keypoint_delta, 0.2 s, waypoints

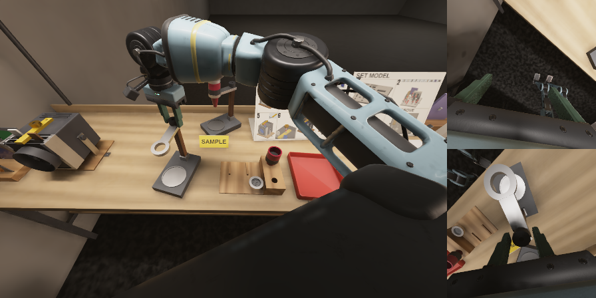R -167 310 399, 1 100 -1, -90 1 44, 42. L -552 201 33, 0 100 0, 92 0 38, 110. Base. Head -22 48. Camera 1344, 0 75 66, 100 0 0

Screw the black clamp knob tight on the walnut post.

R500500500507501529494500472 L500500500 B500500500 E500500
